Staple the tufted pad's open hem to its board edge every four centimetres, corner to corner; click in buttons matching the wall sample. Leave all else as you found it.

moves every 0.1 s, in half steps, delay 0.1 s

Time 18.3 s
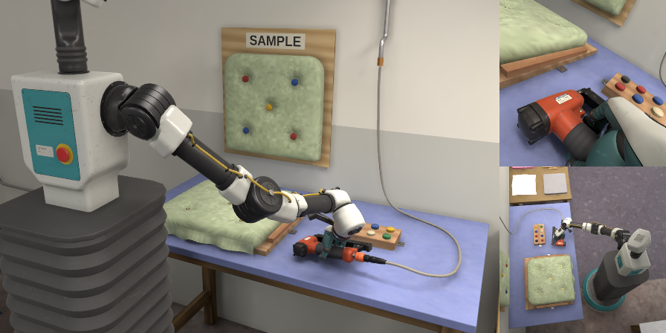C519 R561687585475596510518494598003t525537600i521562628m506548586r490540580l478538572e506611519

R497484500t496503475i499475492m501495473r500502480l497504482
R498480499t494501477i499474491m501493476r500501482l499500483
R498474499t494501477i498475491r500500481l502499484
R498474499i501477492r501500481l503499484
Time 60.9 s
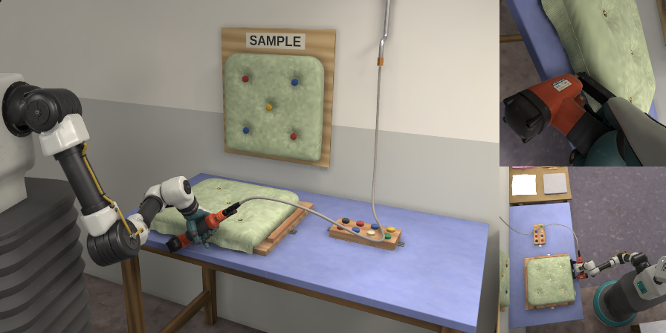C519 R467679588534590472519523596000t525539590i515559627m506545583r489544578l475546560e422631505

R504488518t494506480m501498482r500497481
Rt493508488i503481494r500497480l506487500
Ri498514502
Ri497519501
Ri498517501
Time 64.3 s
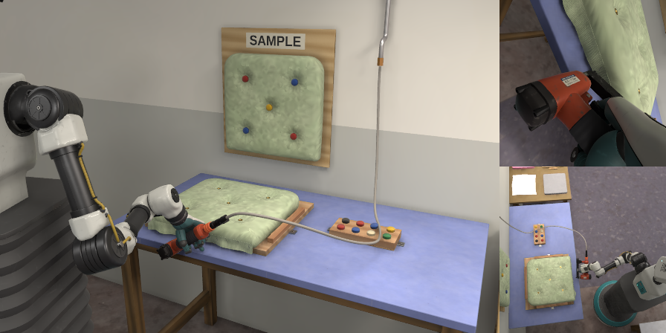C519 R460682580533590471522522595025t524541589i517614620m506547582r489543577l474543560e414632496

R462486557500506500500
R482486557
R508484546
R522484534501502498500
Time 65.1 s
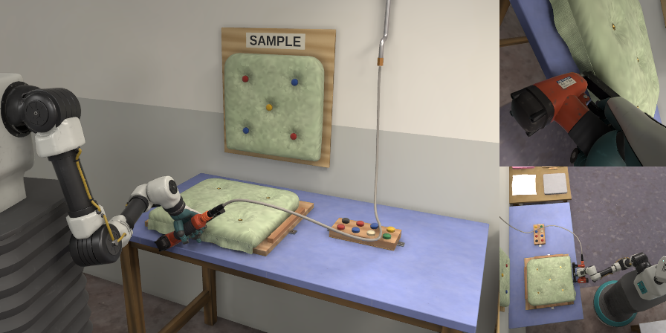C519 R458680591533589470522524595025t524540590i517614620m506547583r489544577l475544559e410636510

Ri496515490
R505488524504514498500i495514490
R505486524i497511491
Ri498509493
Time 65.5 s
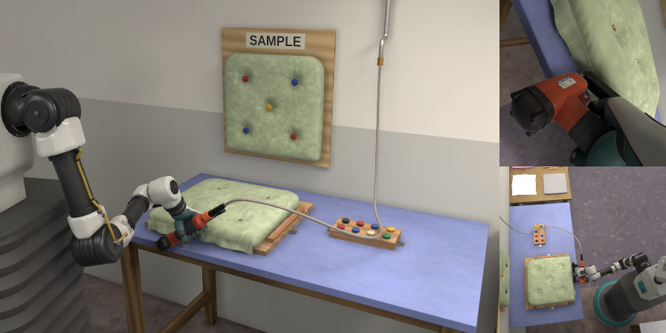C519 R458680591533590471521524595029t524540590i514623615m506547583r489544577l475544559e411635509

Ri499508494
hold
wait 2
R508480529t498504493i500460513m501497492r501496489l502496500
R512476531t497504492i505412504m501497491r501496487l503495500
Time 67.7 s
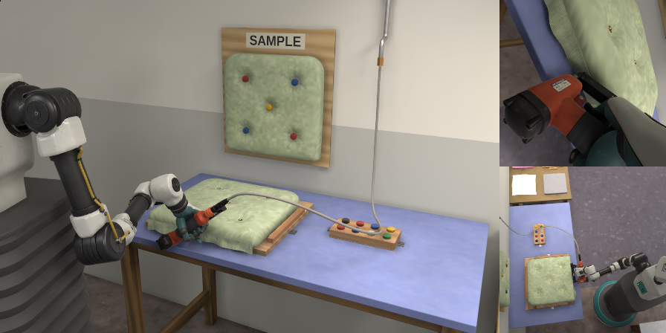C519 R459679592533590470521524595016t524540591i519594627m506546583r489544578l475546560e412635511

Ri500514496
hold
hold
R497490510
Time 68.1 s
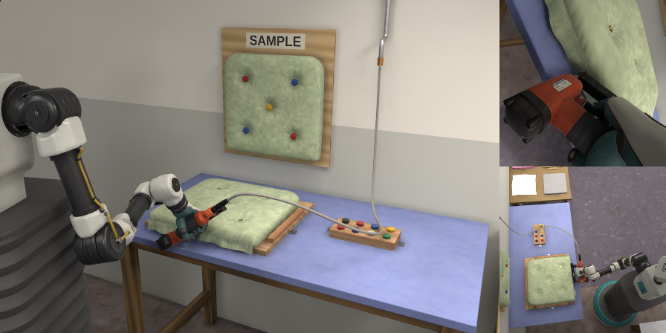C519 R459679592533590470520524595023t525540591i520609623m506546583r489544578l475546560e412635511

R488494499i491513492
R475500476i490513492
R464504458i492513491
R465504454503508500500i497513491
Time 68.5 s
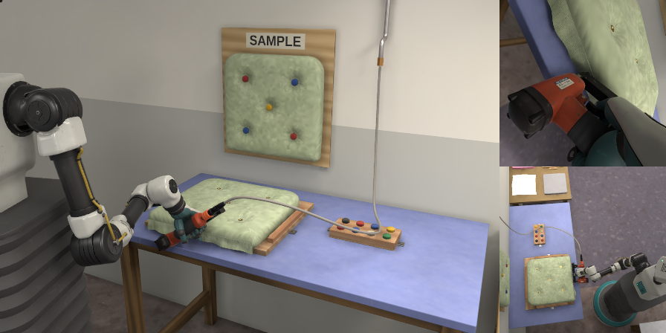C519 R456680589533589470524523594028t525541590i511619617m506547583r489543578l475543560e407636506

R475502464502502501500t493506490i499512491
R487496480i502510493
R495494494i506498503
Ri511492507
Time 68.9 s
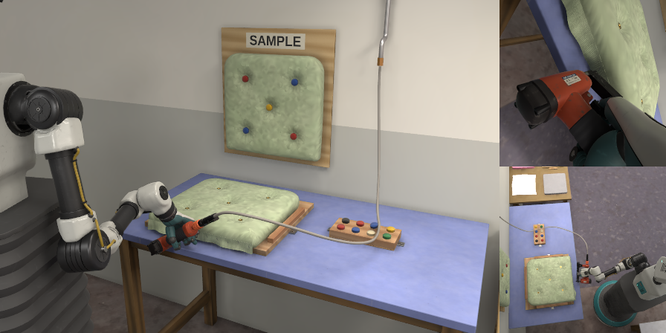C519 R452682583533590470525522594030t525541589i510626612m506547582r489543577l474542560e405635500

Ri512492506
Ri510493505
Ri504493504
Ri497493504
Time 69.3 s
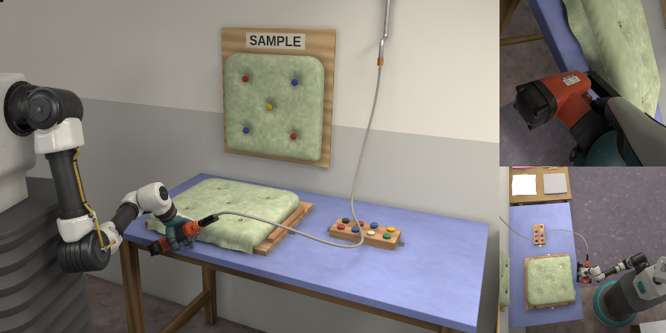C519 R452682583532590470525523594027t525541589i523619618m506547582r489543578l474542560e405635500

hold
hold
hold
hold
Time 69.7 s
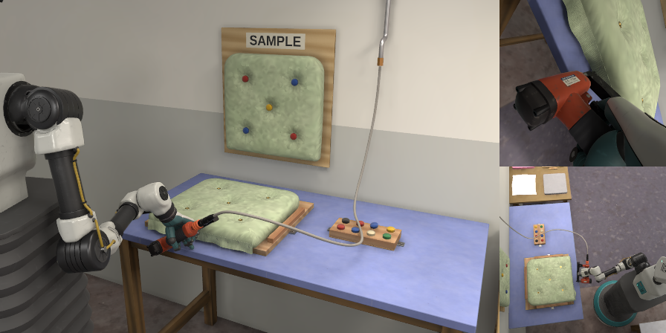C519 R452682583532590470525523594024t525541589i518613621m506547582r489543578l474542560e405635500

hold
hold
R487490510503498500500
R478490523
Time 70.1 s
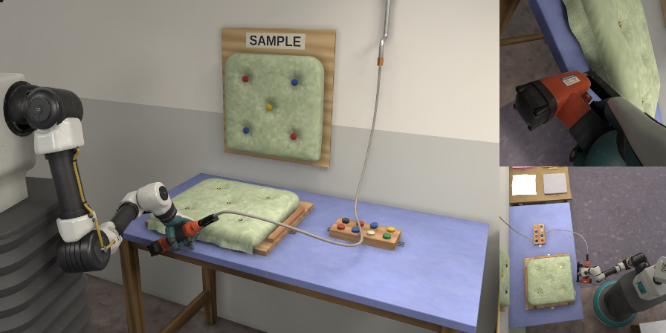C519 R452682583533590470525522594024t525541589i518613621m506547582r489543578l474542560e404635501

R466490545504498501500
R464490558504498501500
R484486558504500501500
R507484548
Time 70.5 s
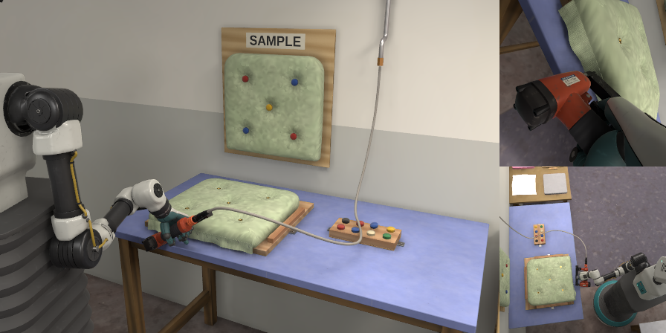C519 R446681593533590472524521595024t525541589i518613621m506547582r489543578l474542560e397638511

R521482536502502501500
R520480530504504501500
R515484526
R511486526
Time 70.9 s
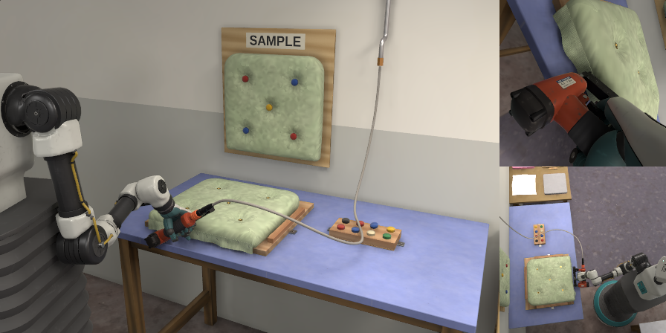C519 R449680596533591473521521596024t524540590i519612621m506546583r489544578l475544560e401637514

hold
hold
hold
hold
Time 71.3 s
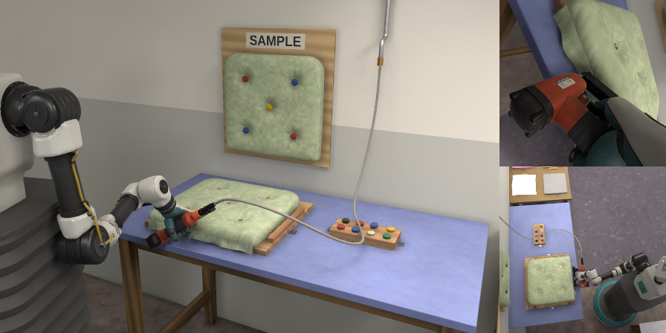C519 R449680596533591474519520596024t525540590i519612621m506546583r489543578l475544560e401637513

R508482526t498504491i494493502m500498494r501497487l503495501
R513478530t498504490i497443505m501498493
R513478530t496505488i503419495m501497492r501497485l504494502
Rt495505486i507429489m501497491r501497484l504491500
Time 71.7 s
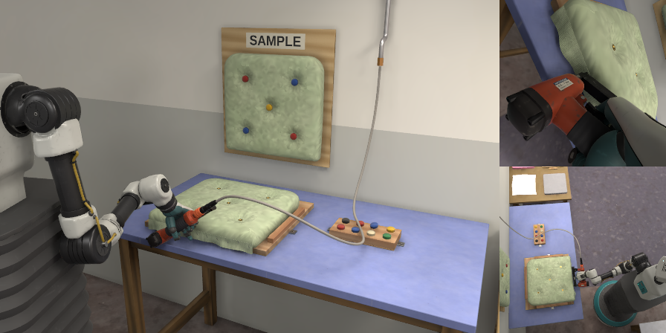C519 R450679597533591474519520596002t525539591i514566628m506546583r490544578l475546560e403637514

Rt495506485i507461486m500497490r501497483l504490500
Rt495506484m500497489r500497481l504489500
Rt495506483i506469487m500497488r500497480l504488500
Rt495506482i506470487m500497487r500497479
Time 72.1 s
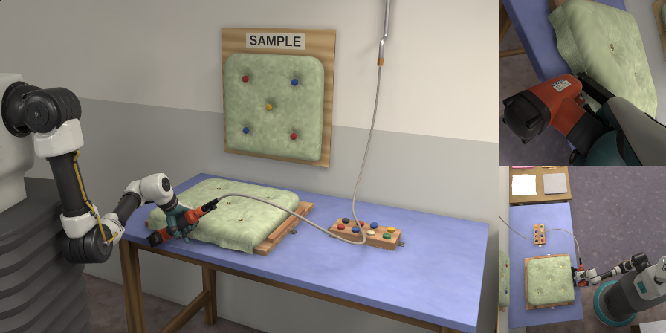C519 R451679597533591474519520596000t524539591i516556627m506545583r490543578l475546560e403637515

Rt495506481i506470487m501497486r500498478l505487500
Rt494508488i503481494m501498485
Ri498515502
Ri497519502
Ri498519501
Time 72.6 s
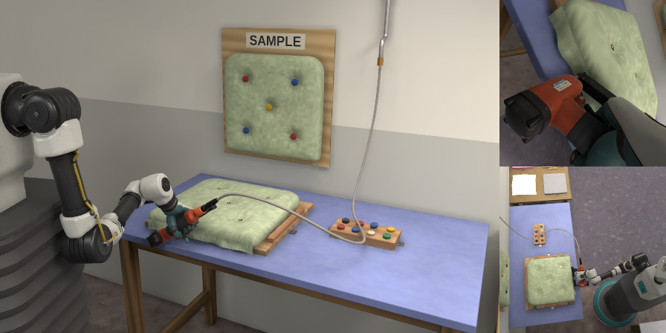C519 R450679597533591474519520596004t524539591i514570629m506546583r489544578l475546560e403637514

R505488524i499518499
Ri506519498
Ri508519498
Ri509519496
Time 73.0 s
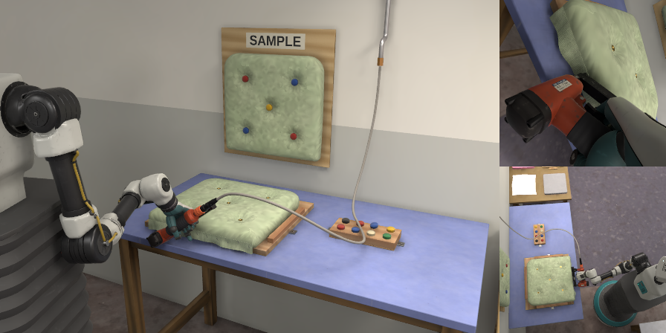C519 R450679597533591474518520596017t524539591i517596627m506546583r489544578l475546560e403637514

Ri509518494
Ri504517493
hold
Ri489513492
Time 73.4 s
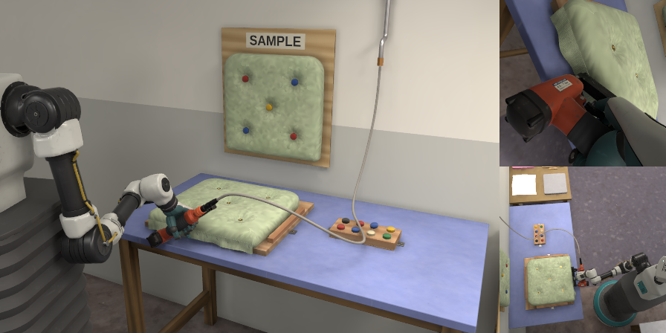C519 R450679597533591474518521596027t524539591i524616620m506546583r489544578l475546560e403637514

Ri489511492
Ri488512490
R502486521i491513490
R496488512
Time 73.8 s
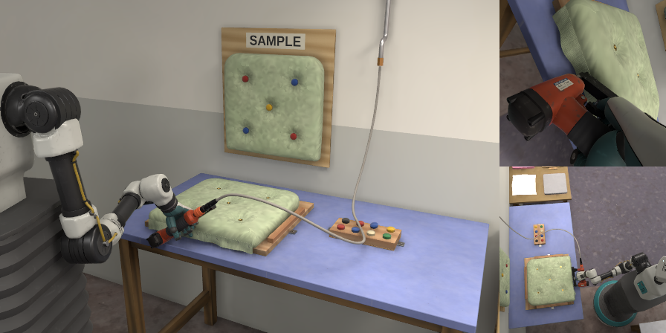C519 R450680596533591474518521596028t523540590i514620617m506547583r489544577l475545559e403637514

R485494496i495512490
R469498474
R464500461
R470502457503506500500
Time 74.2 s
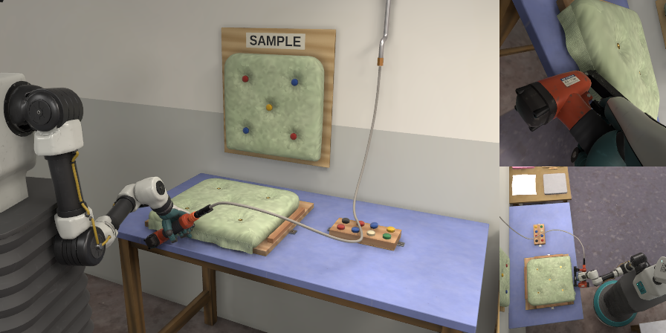C519 R446681592533591473523520595029t524541589i509623613m506548582r489544577l474543559e396637509

R482500467
R492496484
hold
hold
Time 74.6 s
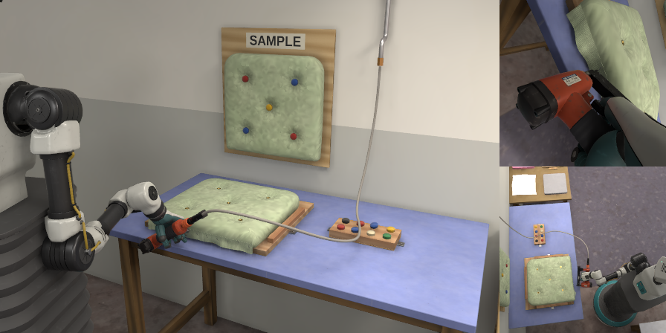C519 R444682588533590473523520595029t524541589i509623613m506548582r489544577l474543559e394637505

hold
hold
hold
hold
hold
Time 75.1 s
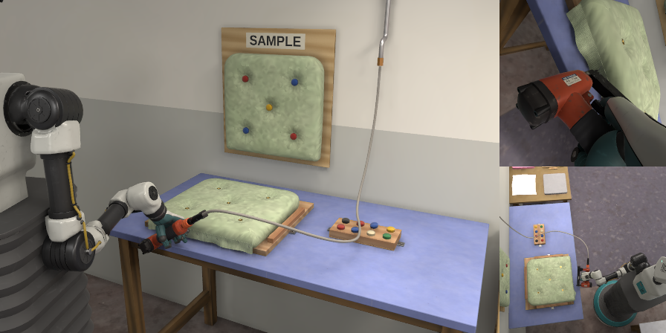C519 R444682588533590473524520595029t524541589i509623613m506548582r489544577l474543559e394637505

R498492499 B500499501
B500499502
R500492497502502501500 B500499503
B499499504
R500490497 B499499505
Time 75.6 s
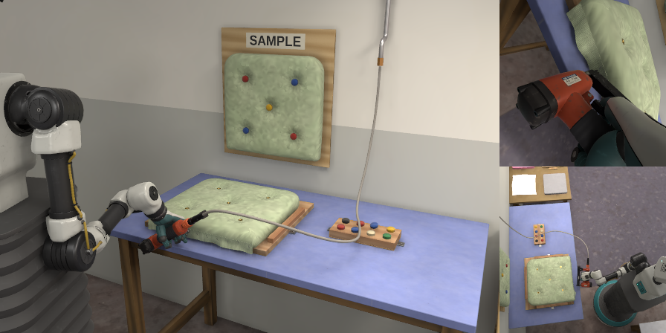C519 R444682588533591473524520595029t524541589i509623613m506548582r489544577l474543559e395637504

R499490494500502500500 B499499506
R500492493500504500500 B499499506
R501492496502504501500 B498499507
R504492495503504500500 B498498509
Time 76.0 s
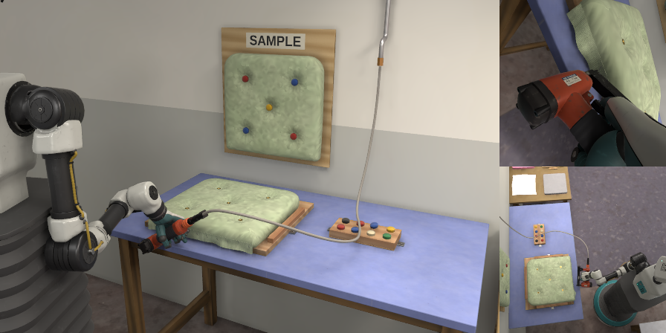C519 R444682588532590472524521595029t524541589i509623613m506548582r489544577l474543559e397637504

R503492492503504500500 B498498510
R504492491500504500500 B498498510
R504492491500504500500 B498498511
R503492490502506501500 B497497513
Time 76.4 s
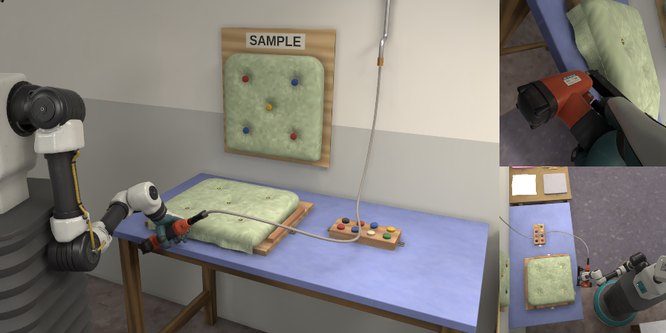C519 R444682588533590473523520595029t524541589i509623613m506548582r489544577l474543559e400636503

R504492488502506501500 B497497513
R506492489502506501500 B497497514
R506490489500506500500 B497497515
R507492488500506500500 B497496516
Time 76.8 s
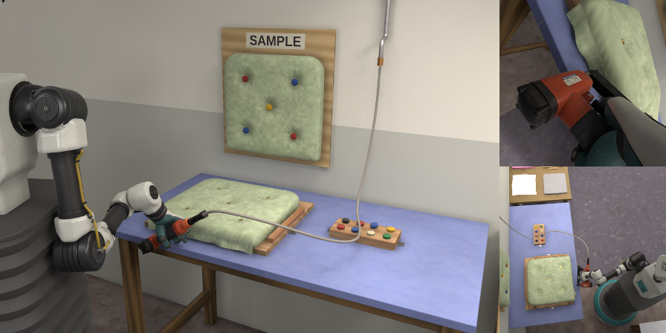C519 R444682588532591473523520595029t524541589i509623613m506548582r489544577l474543559e403636502

R505492486501506498500 B497496516
R506494485503508500500 B497496517
R508492486502508501500 B497496518
R509490484502508501500 B496496518
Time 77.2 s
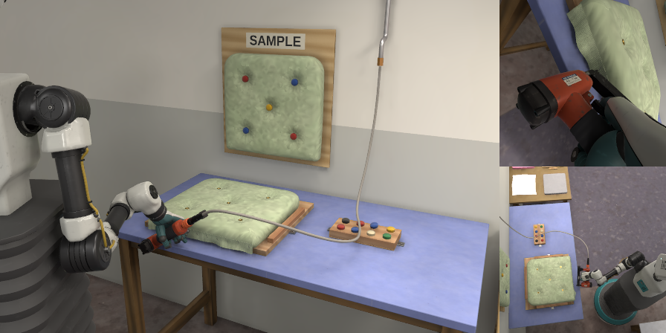C519 R444683588533591473524520595029t524541589i509623613m506548582r489544577l474543559e408635500

R509492484500508500500 B496496519
R508492483500508500500 B496496520
R508492483502508501500 B496496521
R508492483502508501500 B496496521
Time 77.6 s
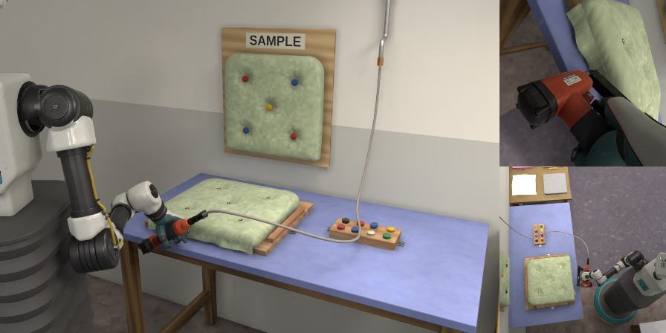C519 R444682588533591473523520595029t524541589i509623613m506548582r489544577l474543559e414634499

R509492482500510500500 B496495521
R512492481501510498500 B495495522
R512492481501510498500 B495495523
R510492480502510501500 B495495523
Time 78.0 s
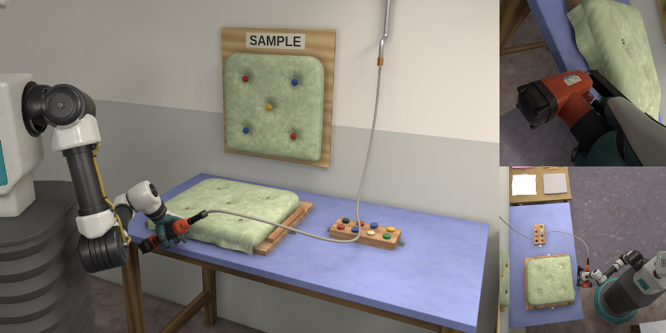C519 R444682588533590473523520595029t524541589i509623613m506548582r489544577l474543559e420632498

R510492480502510501500 B496495523
R512492481500510500500 B495495524
R512492481500510500500 B495495525
R510492480502510501500 B495495525
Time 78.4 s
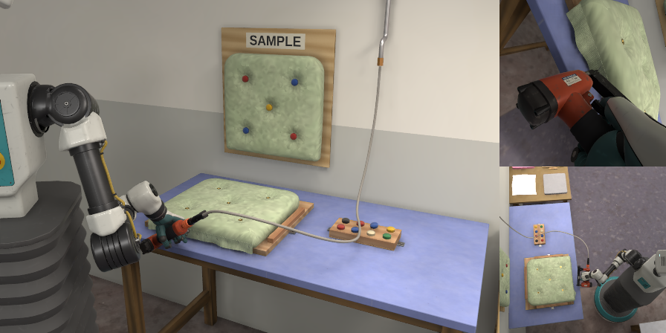C519 R444682588533590473523520595029t524541589i509623613m506548582r489544577l474543559e427630498

R511492478502510501500 B496494524
R511492478500510500500 B495494525
R512492481501510498500 B495494525
R513492480501510498500 B495495526
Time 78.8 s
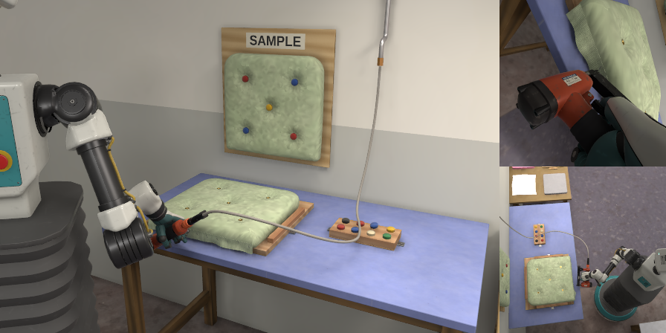C519 R444682588532591473523520595029t524541589i509623613m506548582r489544577l474542559e435628499

R511492478502510501500 B495495525
R510492480502510501500 B495495526
R511492478500512500500 B495494526
R511492478500512500500 B495494526
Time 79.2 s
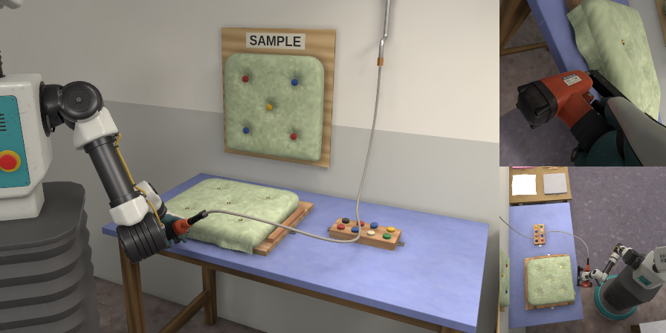C519 R444682588533591473523520595029t524541589i509624613m506548582r489544577l474542559e442625500

R511492478500512500500 B495494526
R511492478502510501500 B495495525
R511492478502510501500 B495495525
R511492478500510500500 B495494526
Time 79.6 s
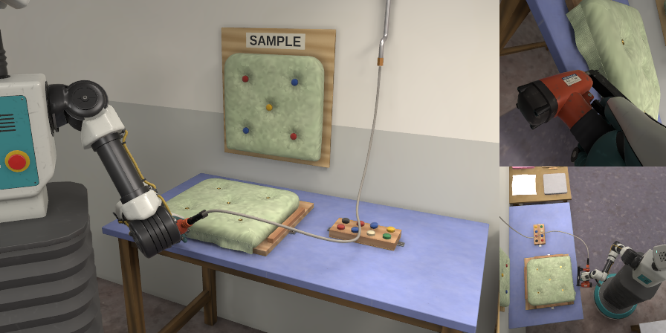C519 R444682588532591473523520595029t524541589i509624613m506548582r489544577l474542559e449622503

R510492480500510500500 B495494526
R512492481500510500500 B495494525
R513494480501510498500 B495495524
R510492480503510500500 B495495524
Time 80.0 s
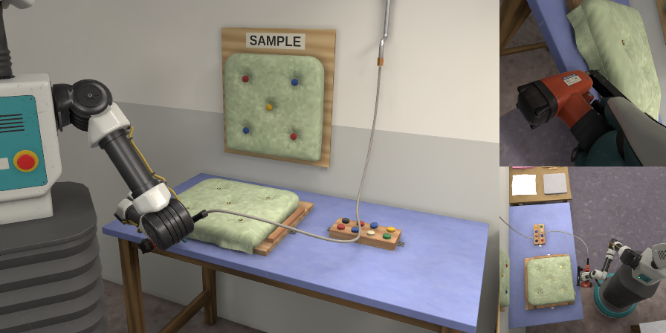C519 R444682588533591473523521595029t524541589i509624613m506548582r489544577l474542559e456619506

R508492479502510501500 B495495524
R509492482500510500500 B495495524
R512494481500510500500 B495495524
R509492482500510500500 B495495523
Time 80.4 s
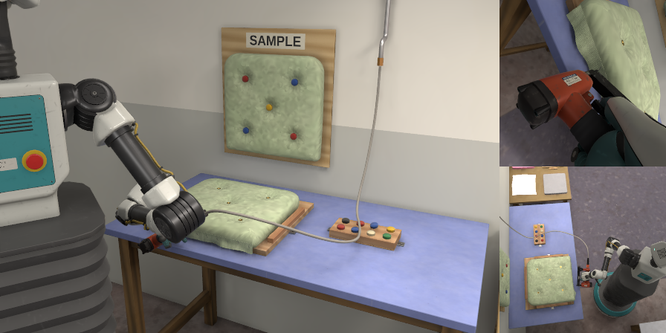C519 R444682588533590473523520595029t524541589i509624613m506548582r489544577l474542559e462616510

R509492482502510501500 B496495522
R508492483502510501500 B496495522
R508492483500508500500 B496495522
R508492483501508498500 B496496521
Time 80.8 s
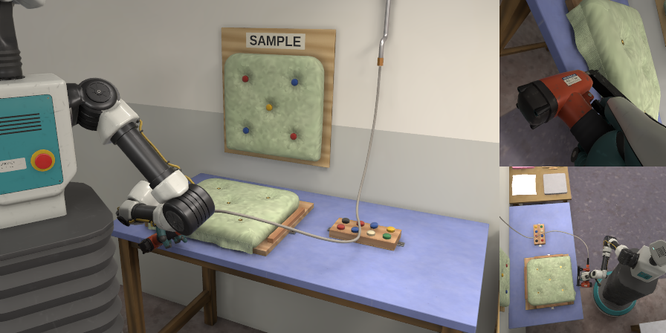C519 R444682588532591473523520595029t524541589i509624613m506548582r489544577l474542559e467613514

R509492482501508498500 B496496520
R509494482500508500500 B496496520
R508494483502508501500 B496495519
R505492486502508501500 B496496519
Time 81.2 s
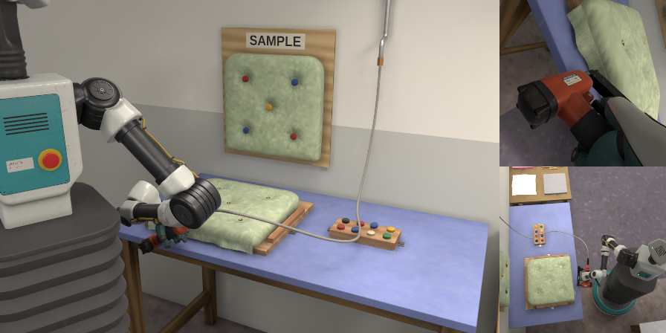C519 R444682588533590473522520595029t524541589i509624613m506548582r489544577l474542559e471611517

R505492486500508500500 B496496518
R505492486500508500500 B497496517
R505492486502506501500 B497496516
R504492488502506501500 B497497516
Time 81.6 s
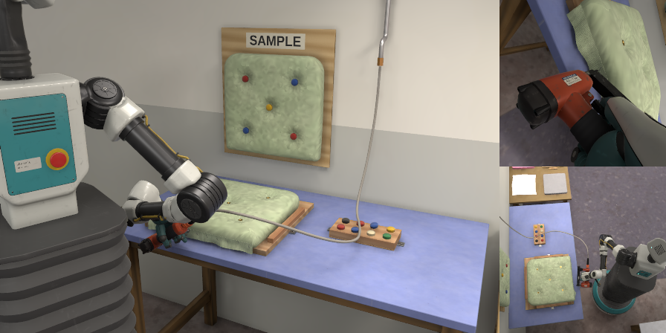C519 R444682588533591473523520595029t524541589i509624613m506548582r489544577l474542559e474608521

R504492488501506498500 B497497515
R504492488501506498500 B497497514
R504494488500506500500 B497497513
R504494491502506501500 B497498512
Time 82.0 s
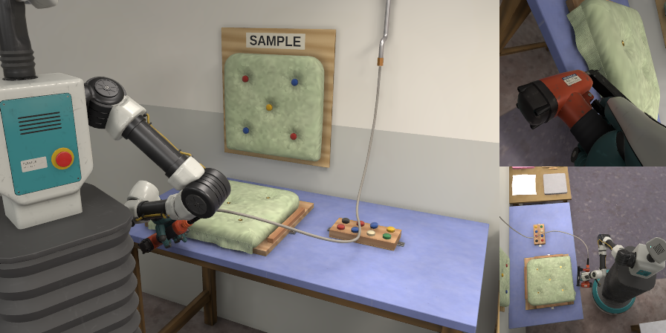C519 R444682588533590473522520595029t524541589i509624613m506548582r489544577l474542559e476607523

R504492491 B498498511
R502492491502504501500 B498498510
R499492492500504500500 B498498510
R500492493500504500500 B498498509
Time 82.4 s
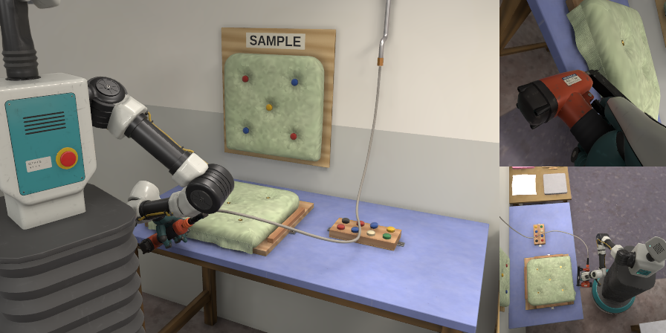C519 R444682588532591473523520595029t524541589i509624613m506548582r489544577l474542559e478606525

R500492493 B499498508
R501492496503502500500 B499498507
R498492496503504500500 B499499506
R498492496 B499499504
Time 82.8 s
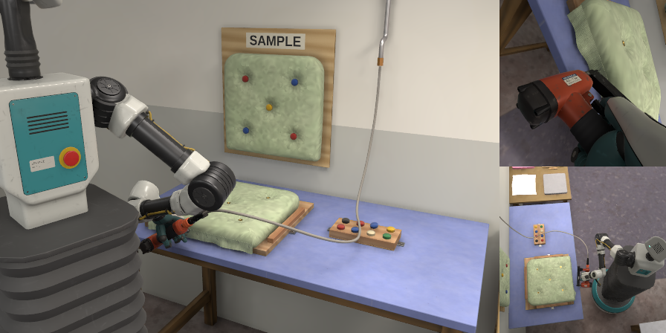C519 R444682588533591473522520595029t524541589i509624613m506548582r489544577l474542559e478605527

B499499503
R497492498 B499499503
hold
hold
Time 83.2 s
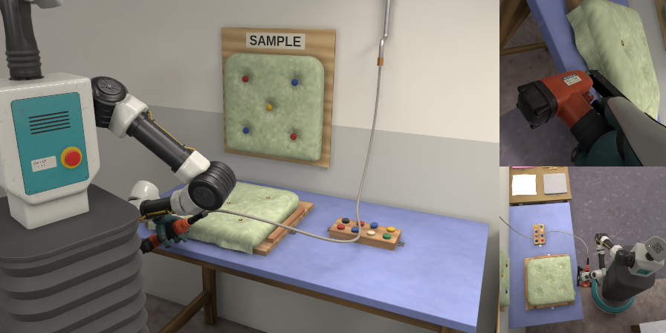C519 R444682588533591473522520595029t524541589i509624613m506548582r489544577l474542559e479605527

R496494499
hold
hold
hold
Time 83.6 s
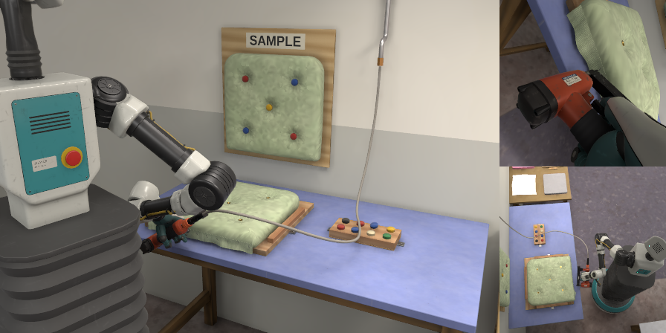C519 R444682588533591473522520595029t524541589i509624613m506548582r489544577l474542559e479605527

R487496508497500500500
R476494519494502498500
R461486538490504497500
R457482550488504499500
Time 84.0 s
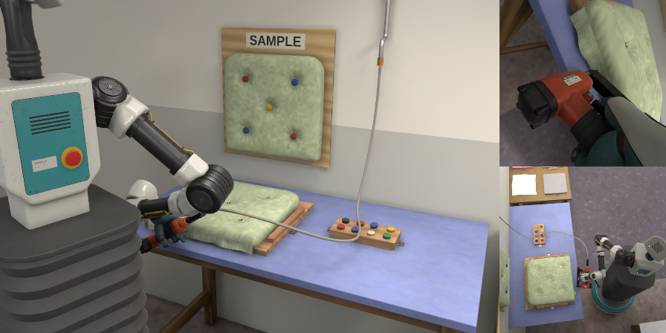C519 R440682591534589469524524594029t524541589i509624613m506548582r489544577l474542559e475610531

R476482555493504500500
R505484546
R519484534501502498500
R518482529503504500500i506494505
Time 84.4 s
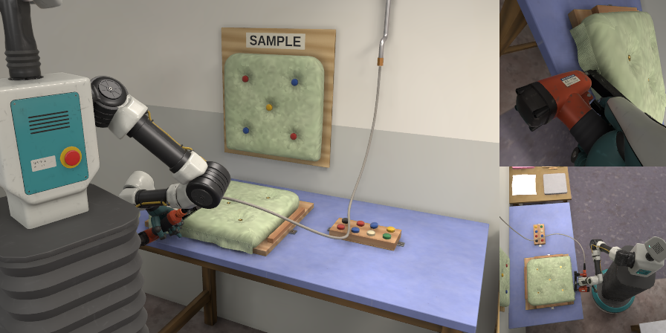C519 R439680599534587465523529593029t524541589i513622615m506548582r489544576l474543558e477608544

R512486527i507493505
R508490523i507493505
Ri505492504
Ri500494503
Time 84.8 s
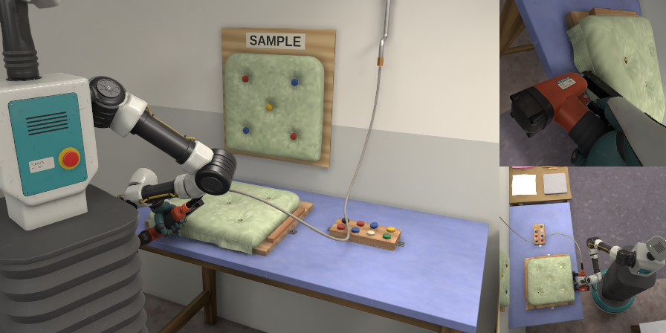C519 R440679600534587466520529594026t523540590i521616620m506547582r489544577l475544559e480603549

Ri495498500
R502496517
hold
Ri498506497
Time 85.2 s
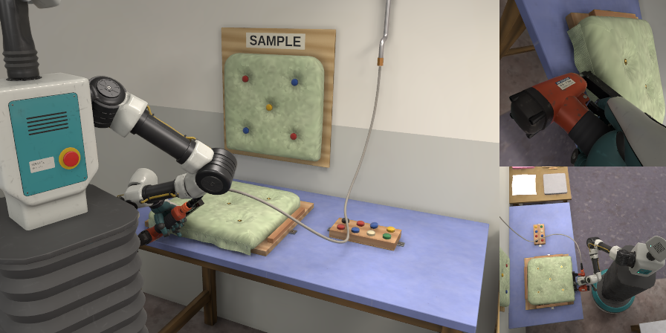C519 R440679600534588466520528594025t523540590i516614620m506547582r489544577l475544559e481603548

Ri498504498
R502496514i498503498
R497498508i499503498
R491500498i500501500
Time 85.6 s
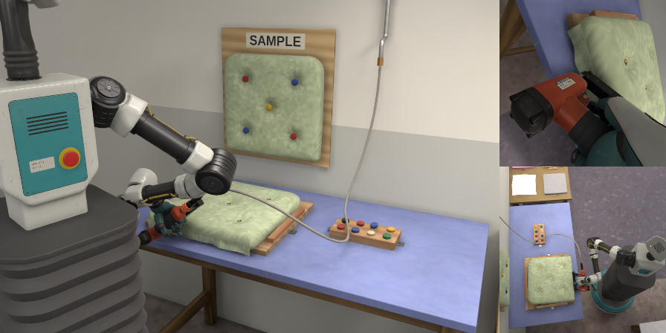C519 R440679600535588466520528594027t523540590i514618617m506547582r489544577l475544559e480604547

R482502484502514497500i502497502
R473502472
R474498468i502503499
R479494474i502502499
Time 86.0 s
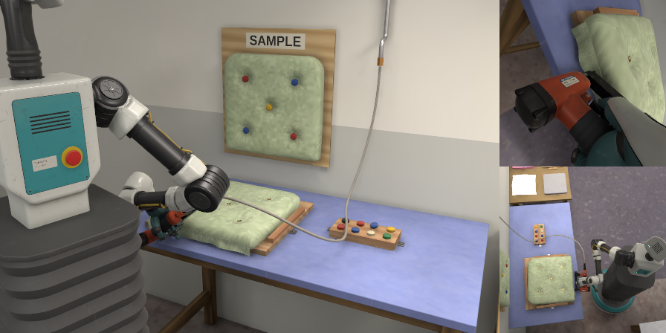C519 R437681596534587465524528593027t524541589i515618618m506548582r489544577l474543559e472614536

R487494488502502501500i503500500
R492494497i503495503
Ri502493504
Ri500493504
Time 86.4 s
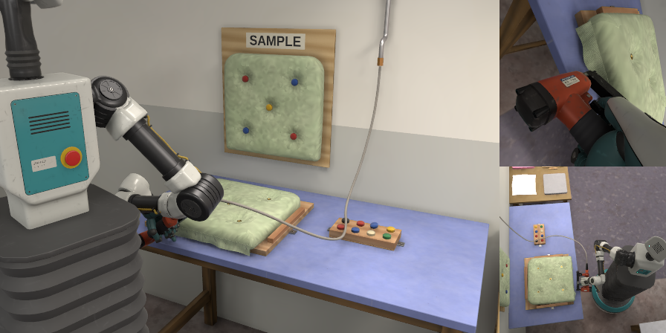C519 R435681594534587465525528593027t524541589i518618618m506548582r489544577l474543559e470615534

hold
R496492502504502501500
R497492508509504504500
R502492517512504504500i498509494
